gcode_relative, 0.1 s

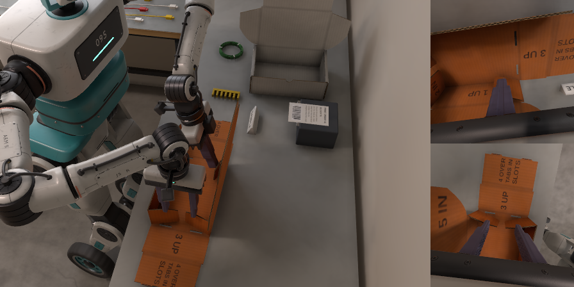R 469 -249 83, 1 0 -100, -98 -17 -1, 60. L 482 -74 58, 31 -1 -95, -17 98 -6, 0. Base. Camera 761 -732 1040, -24 58 -78, 92 38 0

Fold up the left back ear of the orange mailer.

T1 G91 G1 X0.0 Y0.0 Z0.0 A0.0 B0.0 C0.0 S60.3
T2 G91 G1 X0.4 Y-0.1 Z-0.5 A0.4 B0.0 C0.0 S0.1
